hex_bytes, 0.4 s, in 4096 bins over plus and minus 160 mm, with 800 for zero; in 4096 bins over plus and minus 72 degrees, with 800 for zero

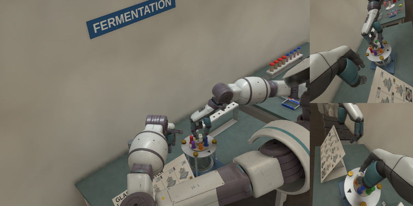R 106 1096 1298, -3 97 -24, -99 0 12, 5, tips 23 40 153, 26 75 155, 9 56 78. L -52 1046 1184, -1 100 0, -17 -1 -99, 30, tips 22 -33 153, 34 -84 155, 9 -83 154. Base. Camera 1378, -7 55 83, 99 12 0

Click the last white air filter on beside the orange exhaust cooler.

7F18088168007EB800FFF800800800800800800800800800800800800800800800BE3800800800800800800800800800800800800
